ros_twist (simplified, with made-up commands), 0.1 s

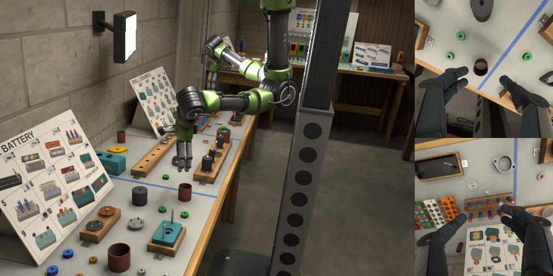R 363 -420 209, 1 0 -100, 5 100 0, 60, tips 0 -39 145, 12 38 147, -12 38 147. L 286 346 134, 1 0 -100, 48 -88 0, 55, tips 0 37 146, 12 -35 147, -12 -36 146. Base. Camera -20 1389 648, 20 -91 -36, -97 -24 8

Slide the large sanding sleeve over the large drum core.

right_twist: {linear: {x: 0.000, y: 0.000, z: 0.000}, angular: {x: 0.00, y: 0.00, z: 0.00}}
right_gripper: {position: 0.060}
right_thumb: {thumb_x: 0.000, thumb_y: 0.000, thumb_z: 0.000}
right_index: {index_x: 0.000, index_y: 0.000, index_z: 0.000}
right_middle: {middle_x: 0.000, middle_y: 0.000, middle_z: 0.000}
left_twist: {linear: {x: 0.000, y: 0.000, z: 0.000}, angular: {x: 0.00, y: 0.00, z: 0.00}}
left_gripper: {position: 0.056}
left_thumb: {thumb_x: 0.000, thumb_y: 0.000, thumb_z: 0.000}
left_index: {index_x: 0.000, index_y: 0.000, index_z: 0.000}
left_middle: {middle_x: 0.000, middle_y: 0.000, middle_z: 0.000}
cmd_vel: {linear: {x: 0.000, y: 0.000}, angular: {z: 0.00}}
